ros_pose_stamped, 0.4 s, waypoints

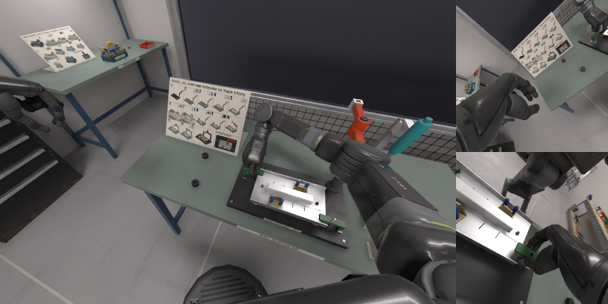R 448 -178 81, 0 5 -100, -86 51 3, 16, tips 15 30 124, 24 61 125, 6 61 125, -10 43 56, -22 42 51. L 452 359 371, 0 0 -100, -82 57 0, 12, tips 15 -33 125, 24 -60 126, 6 -61 125, -10 -40 66, -22 -39 60. Base. Head -9 47. Camera 72 -11 616, 67 -11 -73, -15 -99 0
right_pose: {position: {x: 0.4483, y: -0.1781, z: 0.0811}, orientation: {x: -0.495, y: 0.868, z: 0.023, w: 0.011}}
right_gripper: {position: 0.0161}
right_thumb: {thumb_x: 0.0150, thumb_y: 0.0300, thumb_z: 0.1238}
right_index: {index_x: 0.0237, index_y: 0.0609, index_z: 0.1254}
right_middle: {middle_x: 0.0063, middle_y: 0.0614, middle_z: 0.1253}
right_ring: {ring_x: -0.0100, ring_y: 0.0428, ring_z: 0.0559}
right_little: {little_x: -0.0220, little_y: 0.0420, little_z: 0.0509}
left_pose: {position: {x: 0.4521, y: 0.3589, z: 0.3705}, orientation: {x: -0.462, y: 0.887, z: 0.000, w: 0.001}}
left_gripper: {position: 0.0124}
left_thumb: {thumb_x: 0.0148, thumb_y: -0.0330, thumb_z: 0.1248}
left_index: {index_x: 0.0238, index_y: -0.0604, index_z: 0.1255}
left_middle: {middle_x: 0.0063, middle_y: -0.0606, middle_z: 0.1248}
left_ring: {ring_x: -0.0097, ring_y: -0.0399, ring_z: 0.0660}
left_little: {little_x: -0.0215, little_y: -0.0388, little_z: 0.0598}
base: {forward: 0.0000, left: 0.0000, turn_left: 0.000}
head: {pan: -0.155, tilt: 0.819}

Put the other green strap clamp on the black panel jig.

right_pose: {position: {x: 0.4480, y: -0.1781, z: 0.0709}, orientation: {x: -0.495, y: 0.868, z: 0.023, w: 0.015}}
right_gripper: {position: 0.0013}
right_thumb: {thumb_x: 0.0180, thumb_y: 0.0568, thumb_z: 0.1129}
right_index: {index_x: 0.0217, index_y: 0.0474, index_z: 0.1206}
right_middle: {middle_x: 0.0054, middle_y: 0.0490, middle_z: 0.1190}
right_ring: {ring_x: -0.0102, ring_y: 0.0430, ring_z: 0.0558}
right_little: {little_x: -0.0216, little_y: 0.0420, little_z: 0.0508}
left_pose: {position: {x: 0.4521, y: 0.3592, z: 0.3705}, orientation: {x: -0.462, y: 0.887, z: 0.000, w: 0.001}}
left_gripper: {position: 0.0123}
left_thumb: {thumb_x: 0.0148, thumb_y: -0.0333, thumb_z: 0.1248}
left_little: {little_x: -0.0212, little_y: -0.0389, little_z: 0.0590}
